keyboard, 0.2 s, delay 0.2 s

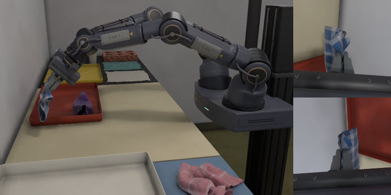R -394 352 1321, -67 73 -13, 72 68 14, 3. L -365 353 1165, -67 73 -13, -72 -68 -14, 3. Base. Camera 528, 0 31 95, 100 0 0

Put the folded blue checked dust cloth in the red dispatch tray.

R> x3 L> x3 B -1 -56 -0.1
